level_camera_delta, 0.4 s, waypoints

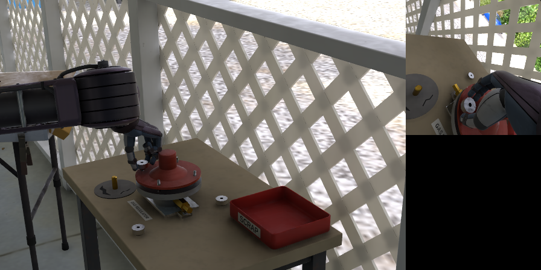R -144 524 1192, 1 100 0, 64 0 77, 30, tips 12 18 105, 20 60 105, 5 61 106, -8 34 55, -18 32 50. Base. Camera 613, -1 36 93, 100 3 0

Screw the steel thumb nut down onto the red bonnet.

R486499506488500485499t500500500i501500500m501500499r500501500l500500500 B500500500
